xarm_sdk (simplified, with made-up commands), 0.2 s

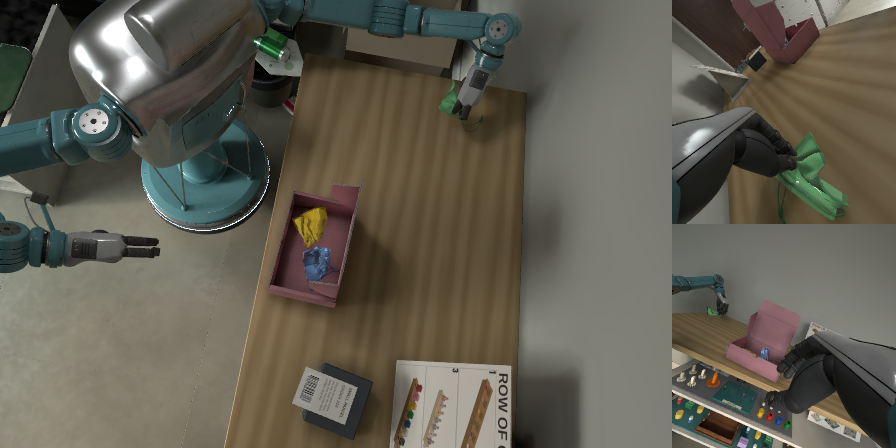R 359 -346 983, 17 50 -85, 83 40 40, 32, tips 15 23 125, 21 70 125, 4 70 126. L 632 412 856, 0 0 -100, -36 93 0, 0, tips 13 -39 125, 21 -49 125, 2 -49 124. Base. Camera 751 -344 1919, -14 28 -95, 76 64 8
right.set_servo_cartesian([359.4, -346.1, 982.5, 154.8, -20.0, 125.0])
right.set_gripper_position(282)
right.move_thumb(14.9, 23.3, 124.7)
right.move_index(20.8, 69.8, 125.0)
right.move_middle(4.0, 70.3, 125.6)
left.set_servo_cartesian([632.1, 411.6, 856.1, 179.9, 0.2, -159.2])
left.set_gripper_position(0)
left.move_thumb(12.9, -39.3, 124.8)
left.move_index(21.4, -49.3, 125.3)
left.move_middle(2.1, -48.7, 124.2)
base.move(0.0, 0.0, 0.0)

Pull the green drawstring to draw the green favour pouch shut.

right.set_servo_cartesian([359.2, -346.1, 982.5, 154.8, -20.0, 125.0])
right.move_thumb(15.1, 23.3, 124.8)
right.move_index(20.7, 69.9, 125.0)
right.move_middle(4.0, 70.4, 125.5)
left.set_servo_cartesian([607.5, 397.0, 893.4, 180.0, 0.0, -159.2])
left.set_gripper_position(2)
left.move_thumb(20.0, -76.9, 104.9)
left.move_index(17.8, -24.4, 112.1)
left.move_middle(5.0, -38.8, 118.5)
base.move(-0.1, 0.0, 0.0)
